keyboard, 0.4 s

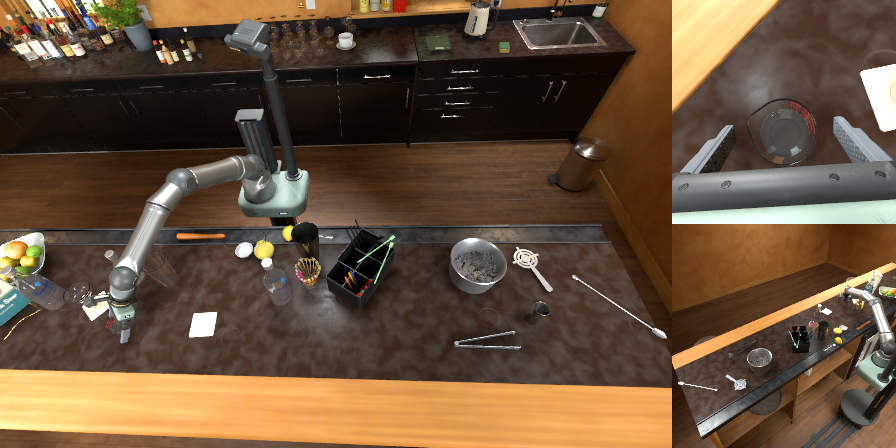R -818 1076 413, -43 82 -37, -65 0 76, 110. Base. Camera 2167, -6 80 60, 100 7 0

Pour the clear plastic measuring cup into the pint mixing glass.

> a1 f3 s1
